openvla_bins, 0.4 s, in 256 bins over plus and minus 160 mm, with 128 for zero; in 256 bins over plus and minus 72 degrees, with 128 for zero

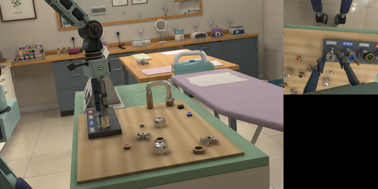R -145 51 1223, 11 96 24, -48 -16 86, 45. Base. Camera 436, -10 -96 -24

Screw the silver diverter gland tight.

128 128 128 128 128 128 46 128 128 128
